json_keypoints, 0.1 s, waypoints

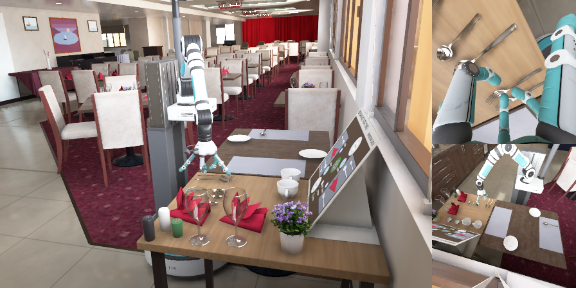R 310 -491 72, 0 1 -100, 1 100 1, 28, tips 0 -22 132, 111 -36 131, 13 17 132, -13 18 132, -113 -36 129. Base. Camera 781 -1874 659, -28 91 -30, 96 28 -4
{"arm": {"points": [310.9, -491.9, 191.9, 310.2, -515.0, 71.8, 310.5, -467.5, 72.1], "thumb": [0.0, -22.1, 132.5], "index": [111.3, -36.1, 130.7], "middle": [12.7, 17.3, 132.2], "ring": [-12.5, 17.7, 132.2], "little": [-113.1, -36.4, 128.9]}, "base": [0.0, 0.0, 0.000]}

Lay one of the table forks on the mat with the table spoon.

{"arm": {"points": [310.3, -491.4, 192.4, 309.7, -514.4, 72.3, 310.0, -466.8, 72.6], "thumb": [0.0, -22.2, 132.4], "index": [112.9, -36.8, 129.0], "middle": [12.8, 17.3, 132.1], "ring": [-12.5, 17.8, 132.2], "little": [-113.2, -36.4, 128.8]}, "base": [-8.2, 57.1, 0.000]}
